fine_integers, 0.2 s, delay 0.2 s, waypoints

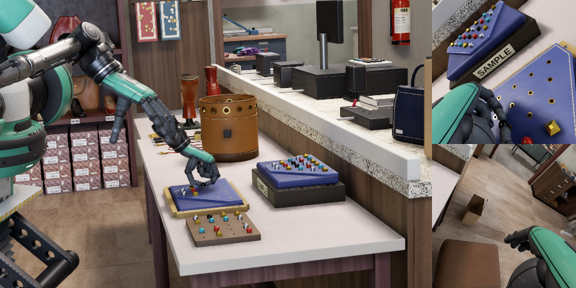R 409 -126 330, 0 0 -100, 100 0 0, 96, tips 15 -12 123, 21 106 124, 4 106 125, -13 107 122, -28 104 102. L 395 568 40, -1 -2 -100, -95 -32 1, 2, tips 17 -34 106, 19 -58 108, 7 -44 66, -10 -42 58, -22 -41 53. Camera 790 -1491 590, -16 97 -20, 99 16 -6
40885,-12573,32953,-22206,-22215,11,9600,1494,-1203,12306,2112,10564,12424,394,10632,12533,-1255,10667,12163,-2816,10435,10223,39455,56782,3959,25368,-18197,58,233,1743,-3359,10627,1864,-5789,10813,672,-4395,6589,-987,-4177,5822,-2197,-4051,5263

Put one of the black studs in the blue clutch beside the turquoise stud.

40850,-12618,32960,-22211,-22215,12,9600,1492,-1200,12307,2112,10562,12425,393,10631,12533,-1256,10666,12164,-2816,10434,10224,39389,56643,2950,25260,-18355,57,0,1790,-3557,10529,1931,-5381,10607,674,-4394,6599,-997,-4181,5832,-2169,-4049,5262
